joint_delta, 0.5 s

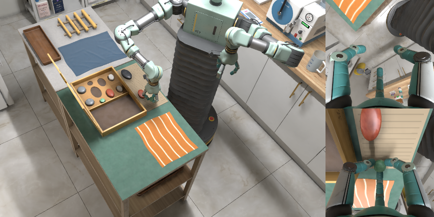R joints 74 36 -105 108 -136 86 113, 431 -157 54, 0 0 -100, -50 87 0, 26, tips 0 -20 146, 18 10 146, -19 11 146. L joints 118 46 -87 125 -102 120 -90, 358 194 421, 0 0 -100, -64 -77 0, 73, tips 0 45 146, 39 -22 146, -39 -22 146. Torso joints 497. Base. Camera 1543 292 1604, -56 -19 -81, -42 90 9

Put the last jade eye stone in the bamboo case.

R578642466481585494324485t500506497i493496497m508495496 L499500500500500500500501t500500500i500500500m500500500 B500500500
